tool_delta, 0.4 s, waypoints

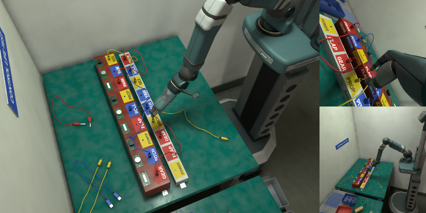R -11 1098 694, -29 96 4, -69 -18 -70, 15, tips 14 26 124, 15 68 125, 6 44 74. Base. Camera 1226, 0 83 55, 100 0 0

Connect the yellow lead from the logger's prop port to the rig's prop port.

R516488480502501495499t499500500i500500500m500500500 B500500500
